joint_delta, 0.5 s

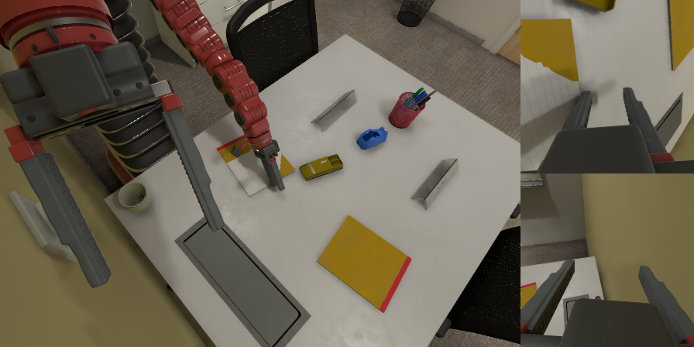R joints -32 32 21 10 -8 -27 1, 865 -232 602, 79 -24 -57, -28 -96 1, 80. L joints -16 9 8 13 21 -13 81, 731 114 30, 67 -13 -73, 72 -14 68, 39. Torso joints 785. Camera 958 -224 825, -32 36 -88, 69 72 4

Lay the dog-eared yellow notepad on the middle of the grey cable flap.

R500501499500498500500500 L559442499594460389575501 T499
